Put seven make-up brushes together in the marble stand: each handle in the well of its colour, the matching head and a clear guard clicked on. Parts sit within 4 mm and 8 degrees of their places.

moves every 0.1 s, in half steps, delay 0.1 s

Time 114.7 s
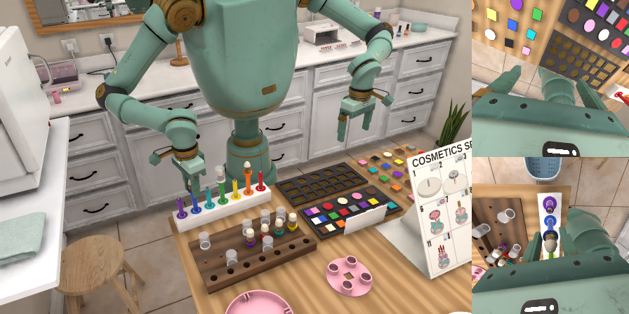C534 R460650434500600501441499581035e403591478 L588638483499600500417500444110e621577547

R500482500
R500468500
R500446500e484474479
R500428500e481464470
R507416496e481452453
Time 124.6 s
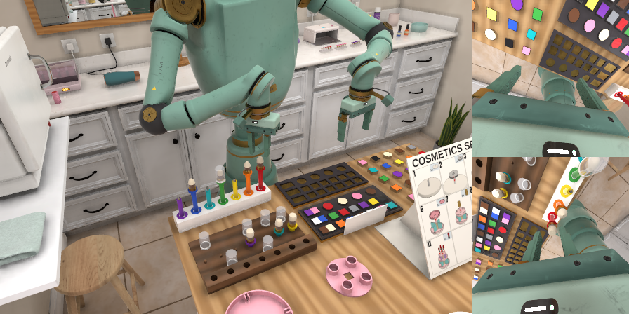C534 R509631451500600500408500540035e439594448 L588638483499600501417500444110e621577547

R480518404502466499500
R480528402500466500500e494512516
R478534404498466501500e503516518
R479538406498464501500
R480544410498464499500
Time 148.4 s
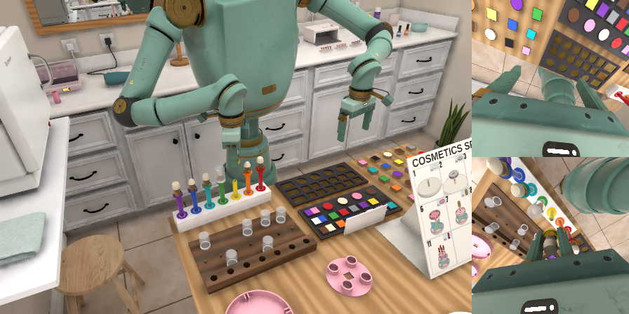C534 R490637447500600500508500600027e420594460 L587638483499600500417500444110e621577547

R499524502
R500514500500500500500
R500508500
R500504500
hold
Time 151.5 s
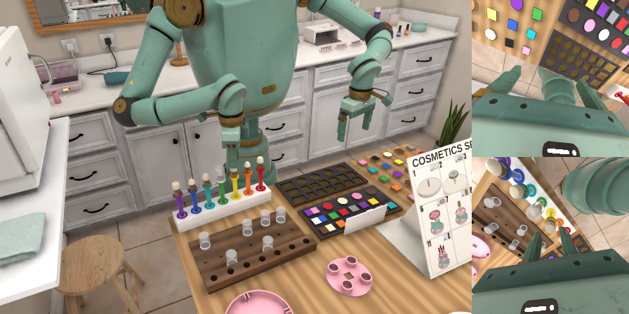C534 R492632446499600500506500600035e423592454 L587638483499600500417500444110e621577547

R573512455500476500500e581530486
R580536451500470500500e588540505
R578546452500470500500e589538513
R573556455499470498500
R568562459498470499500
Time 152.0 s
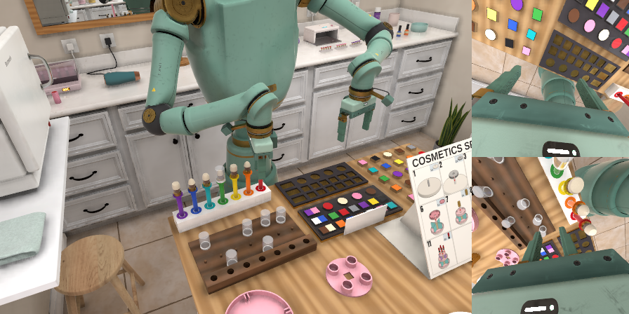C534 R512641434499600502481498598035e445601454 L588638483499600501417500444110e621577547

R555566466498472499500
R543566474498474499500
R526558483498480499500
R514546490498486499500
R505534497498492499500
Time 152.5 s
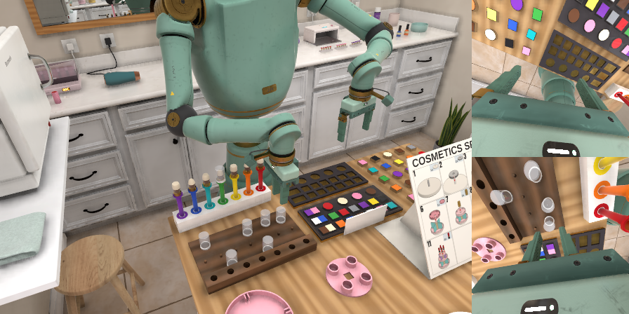C534 R522656428499600501462498592035e457603456 L588638483499600500417500444110e621577547

R502524499
R500516500
R498510501
hold
R500502500
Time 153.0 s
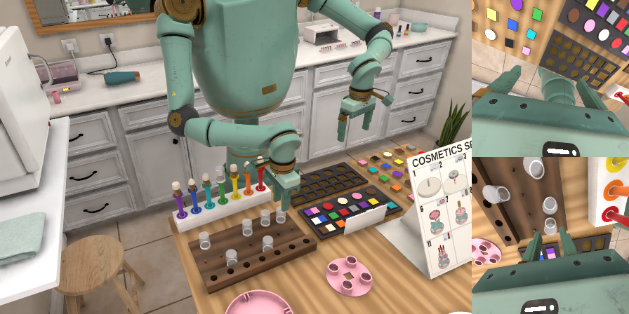C534 R522660427499600501460499592035e457603456 L588638483499600501417500444110e621577547

hold
hold
hold
R499510502
R499520502
R501526502
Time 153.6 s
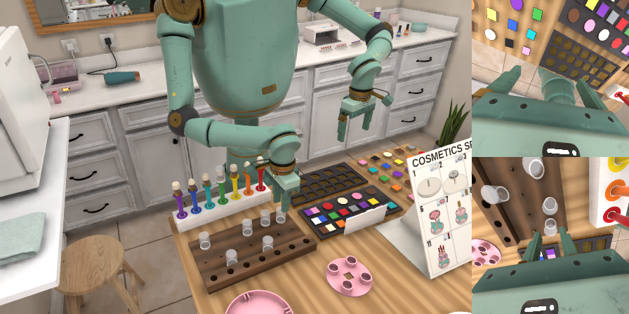C534 R522663428499600501460499592035e457603457 L588638483499600501417500444110e621577547

R500526500
R500524500
R500522500
R500516500
R500510500
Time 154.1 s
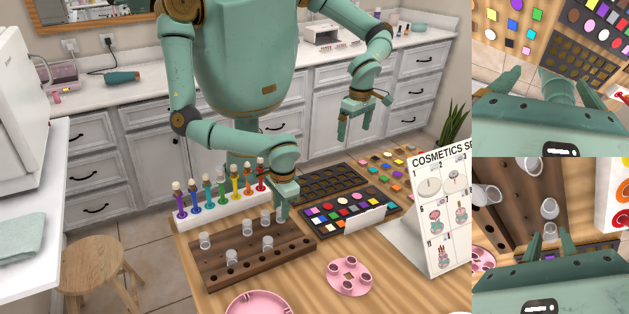C534 R522669427499600501460499592035e459604458 L588638483499600501417500444110e621577547

hold
hold
hold
R498500501500500500465
hold
hold
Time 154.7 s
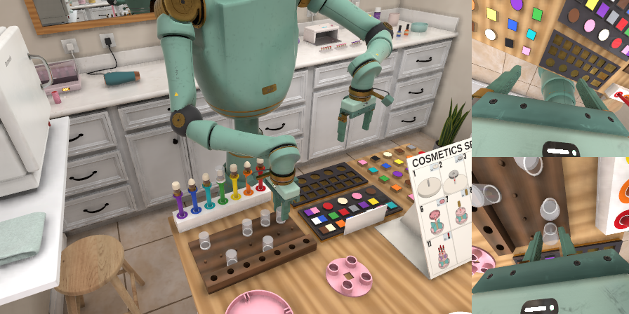C534 R522670427499600501460499592028e459604458 L588638483499600500417500444110e621577547

hold
R500490500
R500476500
R499456502
R497436505
R495420514
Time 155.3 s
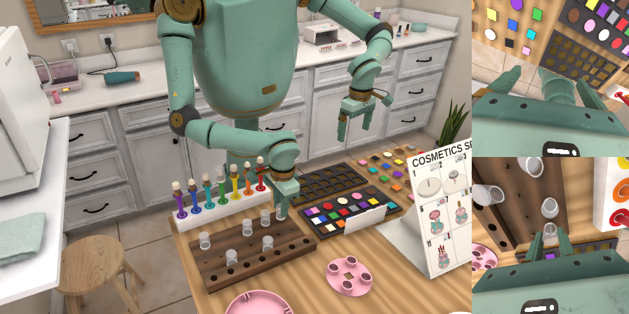C534 R522663428499600500460500592028e457603457 L588638483499600501417500444110e621577547

R490412525e485500498
R483412538
R478416549
R474422557e464474468
R472428564e459456447
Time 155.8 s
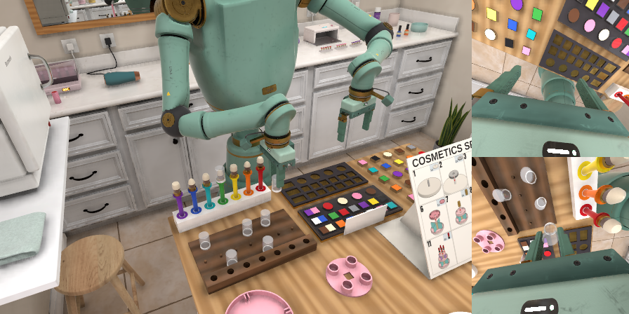C534 R518641437500600499460501592028e450601454 L588638483499600501417500444110e621577547

R471436568e460444436
R469448569e467450447
R471464562
R477478552
R485494537
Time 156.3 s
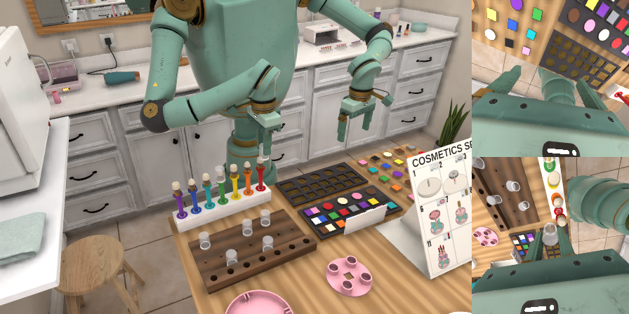C534 R511627453499600500460500592028e442591443 L588638483499600501417500444110e621577547

R491508519
R496512507
R499510502
R501506502
R500504500
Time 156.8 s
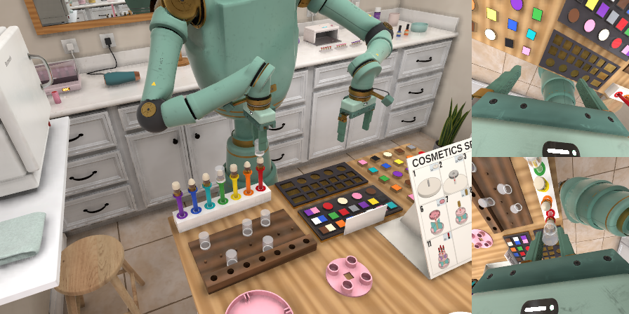C534 R509629456499600500460499592028e441592444 L588638483499600501417500444110e621577547

R500502500
hold
hold
R500504500
R502512499
R502522501
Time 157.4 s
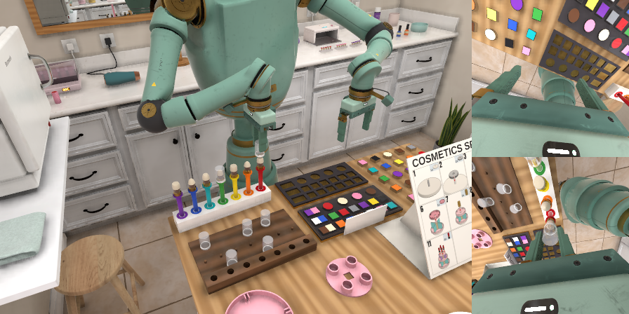C534 R509630456499600500460499592028e441593445 L588638483499600501417500444110e621577547

R501526502e495524528
R500530500
R500532500
R500530500
R498528501
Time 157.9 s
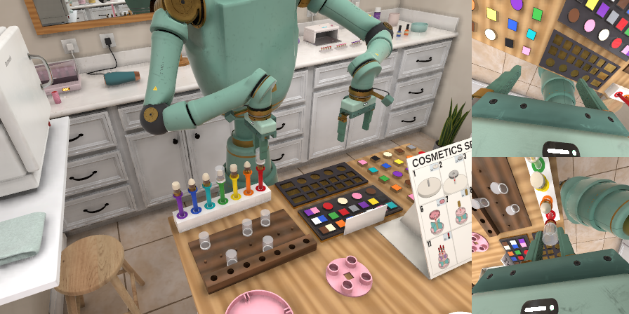C534 R510638456499600501460499592028e440598452 L588638483499600500417500444110e621577547

R499524502499500498500
R500520500
R500516500
R498518501
R498518501
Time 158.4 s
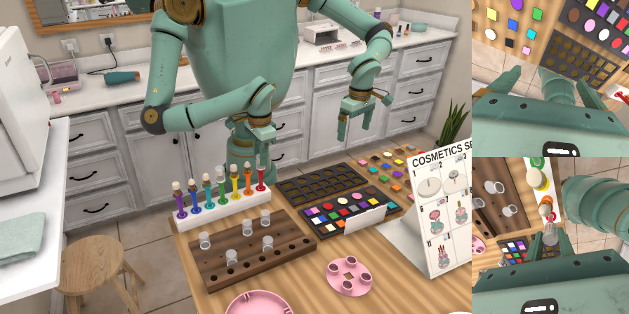C534 R510641456500600500460500592028e439600455 L587638483499600500417500444110e621577547

hold
hold
R498508501
R498500501501500502510
R498500501500500500508
hold
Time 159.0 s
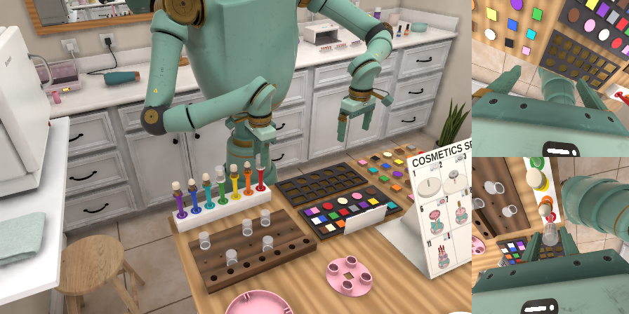C534 R510641456499600500460499592037e439600454 L588638482499600501417500444110e621577547

R499498502500500500500
R500494500
R500482500
R500466500e504490484
R501448496
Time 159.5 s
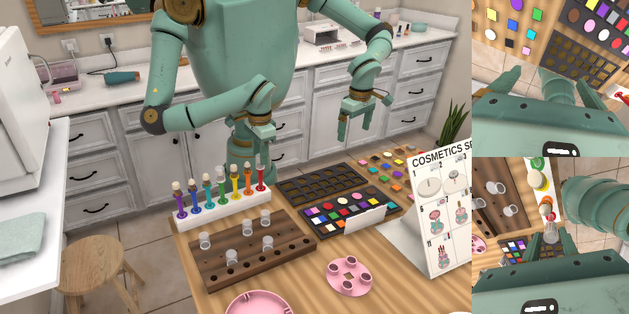C534 R510638456499600500460499592036e440598452 L588638483499600501417500444110e621577547

R500438485
R502462454
R502498423e500492492
R501530413e500514516
R500548417e505524528
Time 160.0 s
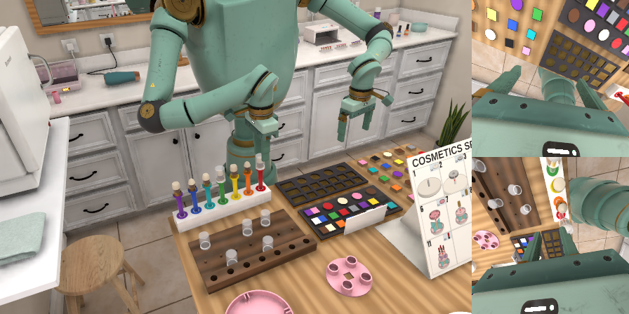C534 R510633442499600501460499592036e441594447 L588638483499600501417500444110e621577547

R502564425e512528530
R503574433e516528529
R500576448e515524525
R500574461e512518522
R498562478e509514518
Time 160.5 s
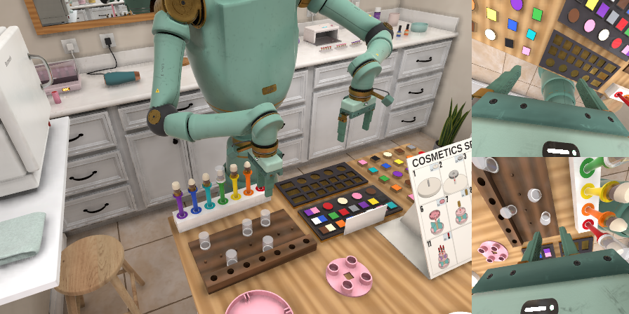C534 R511651427499600501460498592036e445600453 L588638483499600501417500444110e621577547

R499548490
R501534496
R500524500
R500514500
R498508501
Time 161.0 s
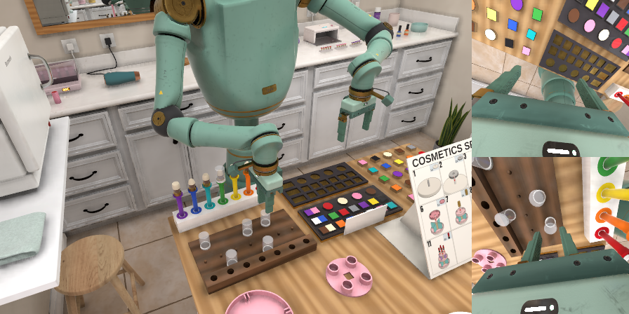C534 R511660425499600501460499592036e446602456 L588638483499600501417500444110e621577547

R500504500
R501504502
hold
hold
hold
R500508500
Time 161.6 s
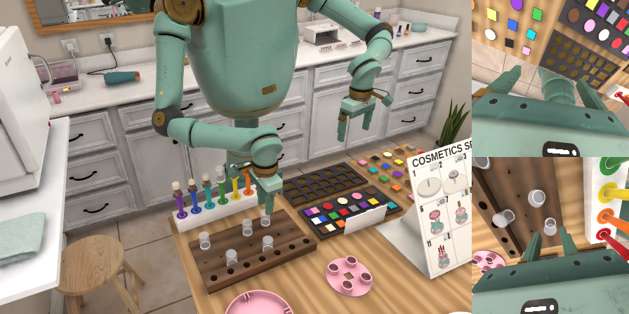C534 R511661425499600500460499592036e446602456 L588638483499600501417500444110e621577547

R500520500
R500526500
R499524502
R498524501
R500524500
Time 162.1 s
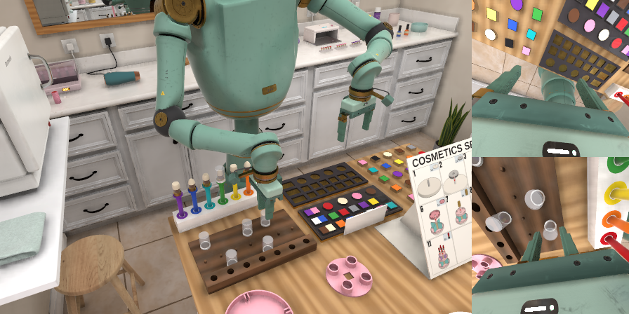C534 R511667425499600501460499592036e447603457 L588638483499600500417500444110e621577547

R500518500
R501508502
hold
R500500500
R500500500500500500464
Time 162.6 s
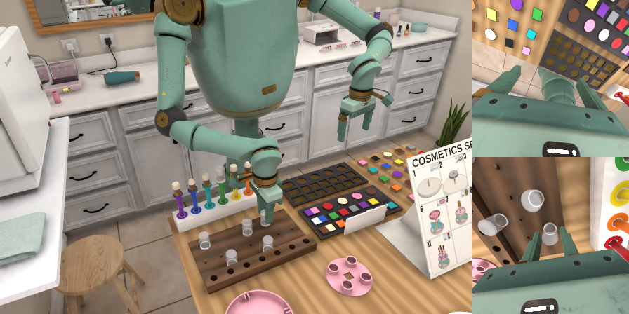C534 R511670425499600500460499592036e448603457 L588638483499600500417500444110e621577547

hold
hold
hold
R500496500
R500484500
R498468501
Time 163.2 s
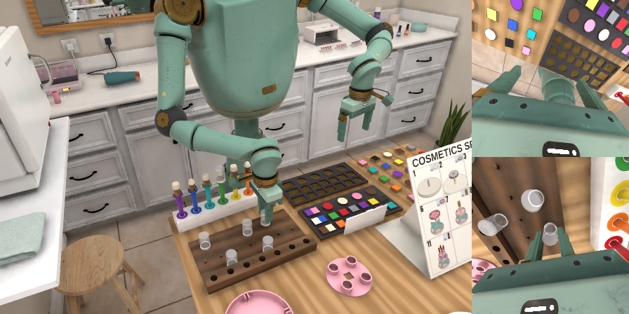C534 R511669425499600501460499592028e448603457 L588638483499600501417500444110e621577547

R495446505
R493428512
R491416521
R487412530
R484412540
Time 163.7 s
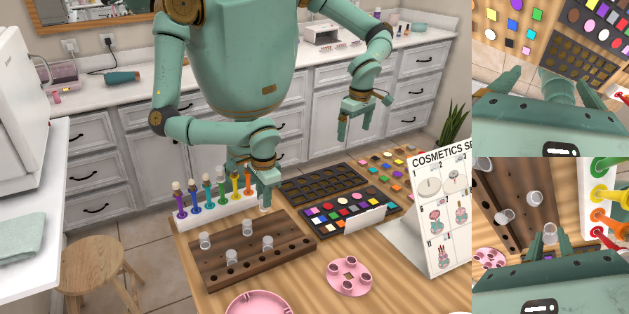C534 R510652428500600500460500592028e442600454 L588638483499600501417500444110e621577547

R482416546
R479422553
R474428559
R473436561e472466472
R473450561
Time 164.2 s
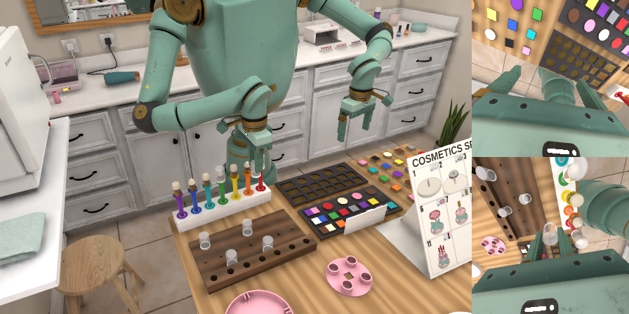C534 R504631441500600499460501592028e434592447 L588638483499600501417500444110e621577547

R479472553
R483492544
R490508525
R496514509
R499514502
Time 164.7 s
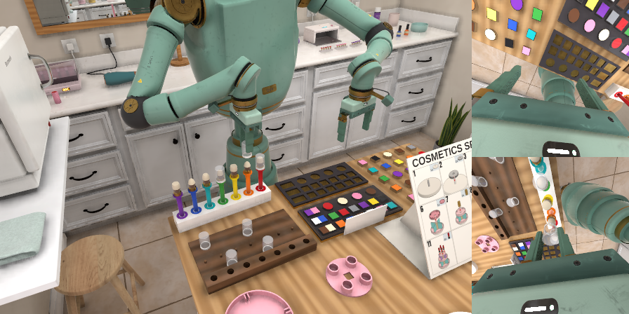C534 R500627452499600500460499592028e431591447 L588638483499600501417500444110e621577547

R501508502
R500504500
R500502500
hold
hold
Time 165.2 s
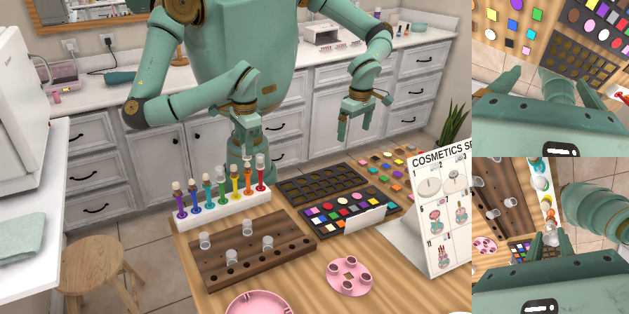C534 R500629452499600500460499592028e430591448 L588638483499600500417500444110e621577547

R498506501
R498512501e496514518
R498520501
R499528502
R501532502
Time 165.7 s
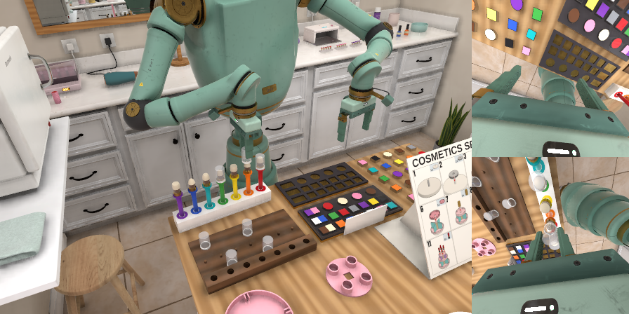C534 R499633452499600501460499592028e430595452 L588638483499600500417500444110e621577547

R500532500
R500530500
R500528500
R500524500e498514523
R498520501e499512521
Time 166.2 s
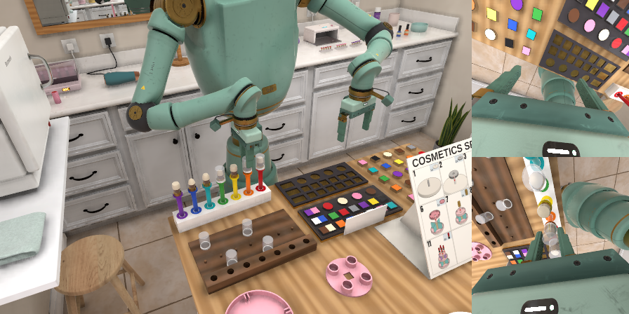C534 R500641452499600501460499592028e429598458 L588638483499600500417500444110e621577547

R498516501
R498520501
hold
hold
R499510502
R499502502500500500510
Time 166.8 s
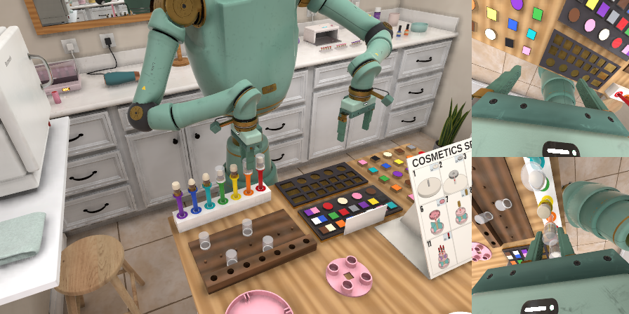C534 R500641452500600500460500592028e429599459 L588638483499600500417500444110e621577547

R498500501500500500508
R498500501
hold
hold
hold
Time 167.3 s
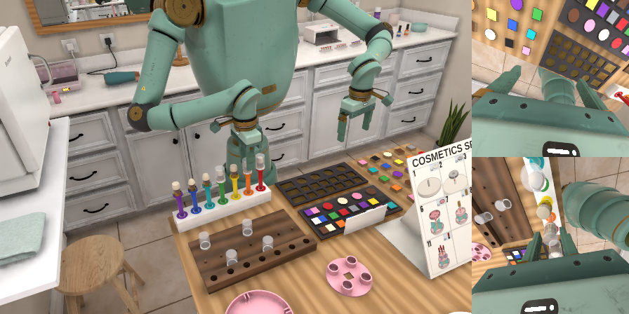C534 R499641452499600500460500592036e429599459 L588638483499600500417500444110e621577547

R500496500
R500484500
R500466500
R501444502
R501434496
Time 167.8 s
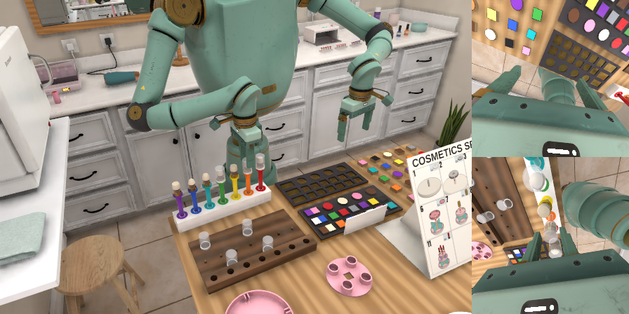C534 R500636452500600500460500592036e430596454 L588638483499600500417500444110e621577547

R507452463e513472457
R514482430e518490476
R518508412e525504493
R519520408e529512500
R517530408e536518505
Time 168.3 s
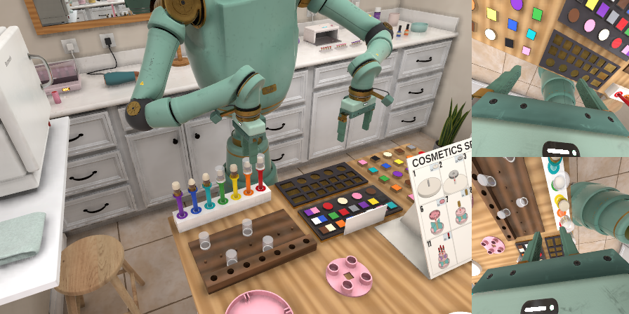C534 R503630437499600501460499592036e435593448 L588638483499600500417500444110e621577547

R517534410e541520507
R518540412e547518506
R518544414e551514503
R517550417e552510500
R514556422
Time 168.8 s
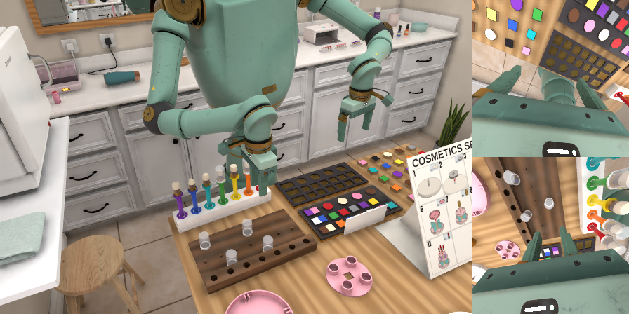C534 R508640414499600501460498592036e448597448 L588638483499600500417500444110e621577547

R511560435
R511560447
R507554465
R503546481
R502534491
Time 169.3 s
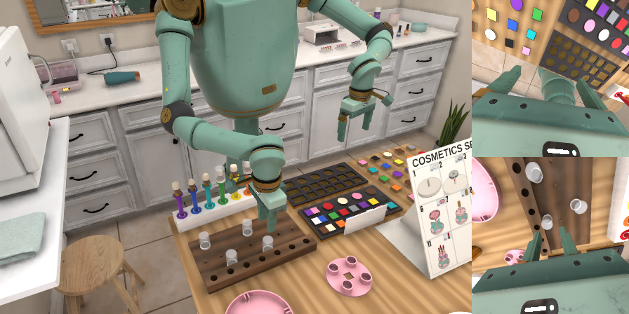C534 R510655400499600501460499592036e457596447 L588638483499600501417500444110e621577547

R501524498
R500514500
R498508501500502500500
R498504501
R500502500
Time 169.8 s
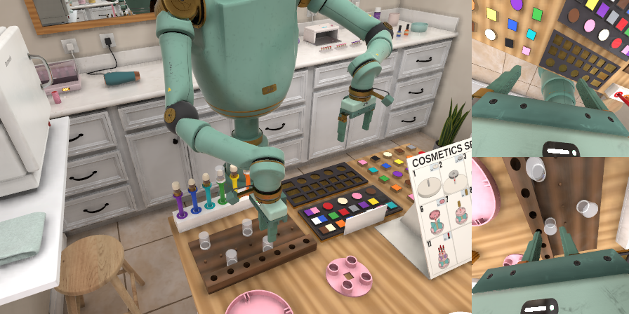C534 R510660400500600501461499592036e458597447 L588638483499600500417500444110e621577547

hold
hold
hold
R500510500
R500520500
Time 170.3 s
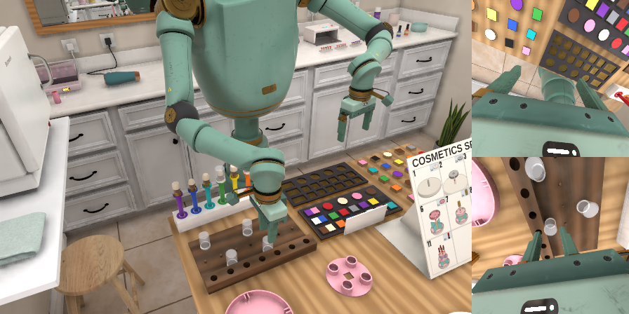C534 R511661399500600501461499592036e458597447 L588638483499600500417500444110e621577547

R501526502
R501524502
R501524502
R500524500
R500518500
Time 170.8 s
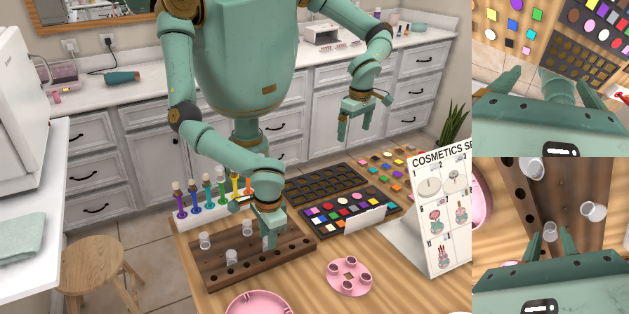C534 R511668400499600501461499592036e461597448 L588638483499600500417500444110e621577547

R500510500
hold
hold
hold
R500498500500500500464
hold
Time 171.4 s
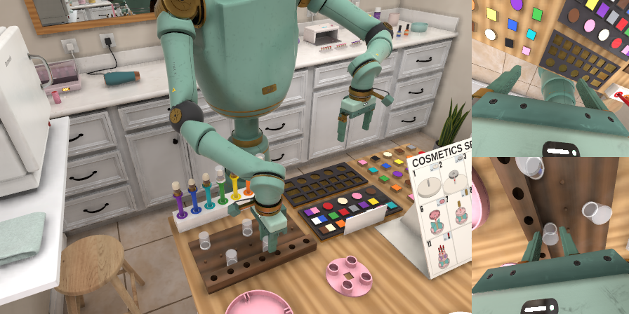C534 R511670400500600501461499592036e461597448 L588638483499600501417500444110e621577547

hold
hold
R498492501
R498476501
R498456501
R499436502
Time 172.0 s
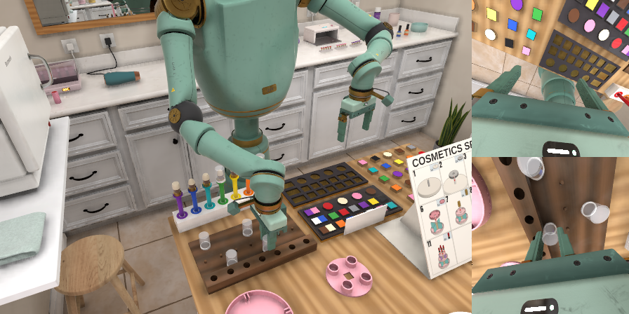C534 R511666399500600500461499592027e459597448 L588638483499600501417500444110e621577547

R495424512
R488418526
R482422542
R475430554
R472438564
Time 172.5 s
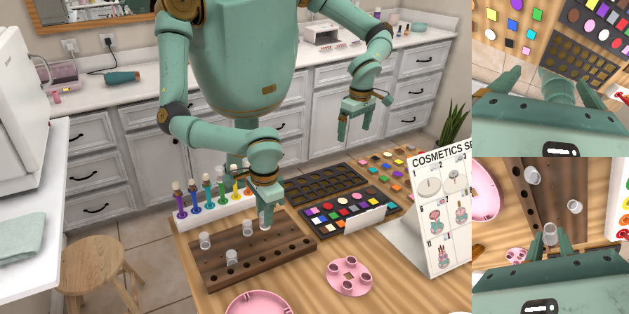C534 R508646406500600500461500592027e449597449 L588638483499600501417500444110e621577547

R469444570
R467452575
R465458578
R466460580e442480501
R466464582e446478500
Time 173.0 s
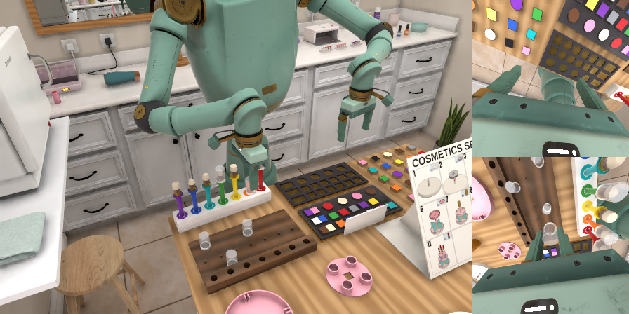C534 R500633424500600499461501592027e433594450 L588638483499600501417500444110e621577547

R464470582e448476500
R466476580e451476503
R469484570
R476494556
R485504537
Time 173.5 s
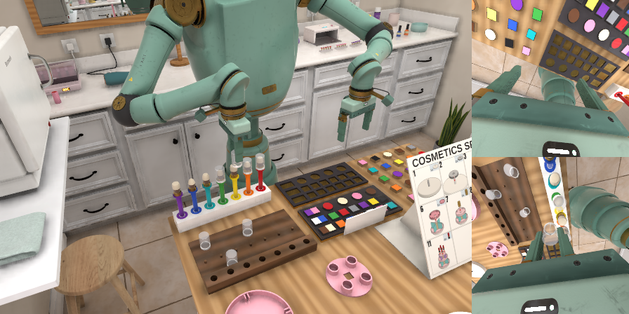C534 R491626444500600500460500592027e421589451 L588638483499600500417500444110e621577547

R491510519
R496512507
R499510504
R501508502
hold
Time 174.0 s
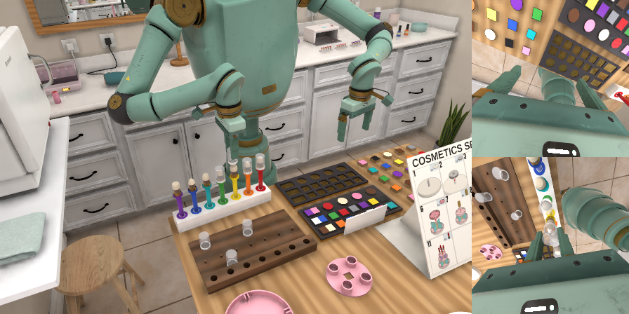C534 R489628447499600501460499592027e420590453 L588638483499600501417500444110e621577547

hold
hold
R500506500
R500512500e502514514
R500520500
R500528500
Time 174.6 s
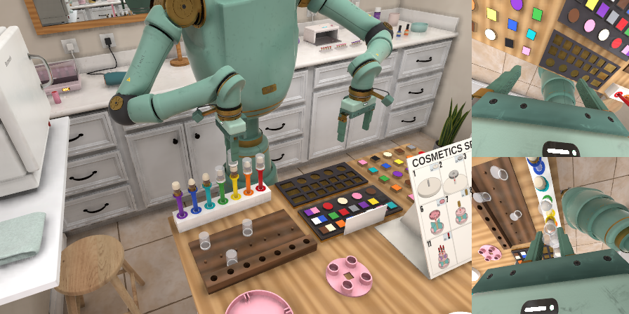C534 R489631447499600501460499592027e420592456 L588638483499600501417500444110e621577547

R500532500
R501532502
R501530502
R498528501e501516527
R498524501
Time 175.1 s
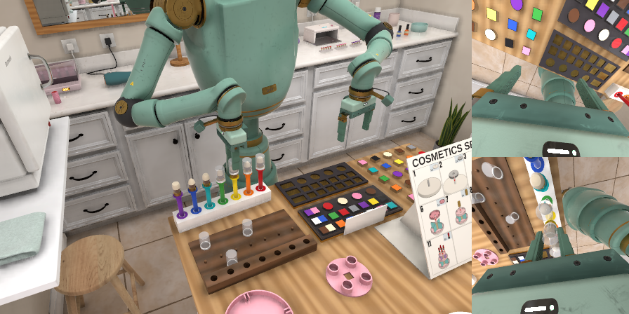C534 R490639447499600501460499592027e420597462 L588638483499600500417500444110e621577547

R498520501
R500516500
R500520500
hold
hold
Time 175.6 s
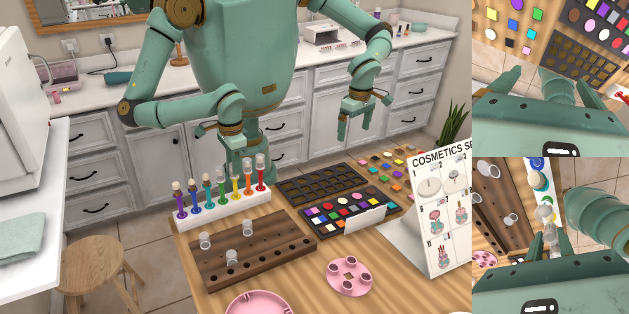C534 R490641447500600500460499592027e421597464 L588638483499600500417500444110e621577547

R498510501
R498502501500500500510
R498500501500500500508
R501494502
R501480502
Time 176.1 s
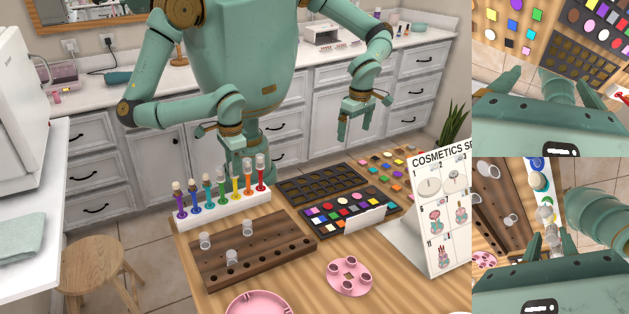C534 R489641447500600501460499592035e420597463 L588638483499600501417500444110e621577547

R500466500
R500446494e500478463
R502438485e505470451
R511462456e518480458
R519496424e533500477
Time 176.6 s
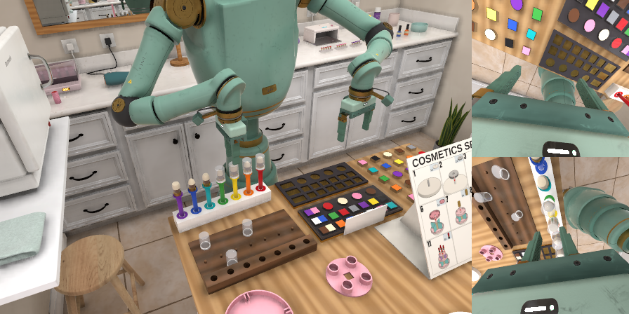C534 R490630443500600500460500592035e422592454 L588638483499600500417500444110e621577547

R522528413e543522497
R521550416e549534512
R519566424e551538519
R515572434e549534522
R513576449
